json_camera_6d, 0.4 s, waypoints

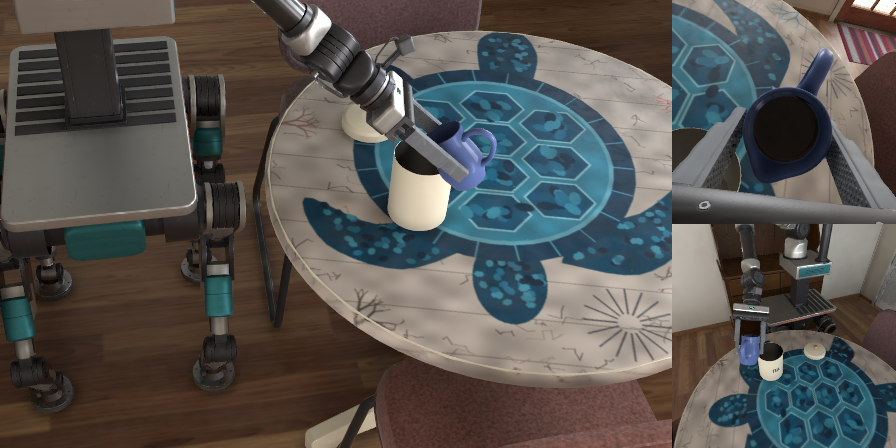R 194 -105 1586, 74 57 35, -3 55 -83, 75. Camera 1961, 5 -70 -71
{"arm": {"position": [0.194, -0.105, 1.586], "rotation": [0.667, -0.610, -0.428, -0.031, 0.552, -0.833], "gripper": 0.075}}

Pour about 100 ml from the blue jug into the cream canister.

{"arm": {"position": [0.200, -0.145, 1.623], "rotation": [0.586, -0.650, -0.484, -0.128, 0.516, -0.847], "gripper": 0.064}}
